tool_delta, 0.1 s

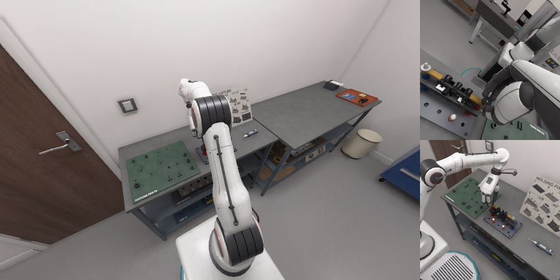R -35 582 606, 1 100 0, 49 -1 -87, 19, tips 22 45 177, 35 85 178, 9 85 177, -14 61 79, -31 59 72. Base. Head -28 45. Camera 745, 0 70 71, 100 0 0

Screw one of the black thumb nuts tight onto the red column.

R501501500500499546485t504515496i498491497m500494497r499500500l501500500 B500500500 E500500
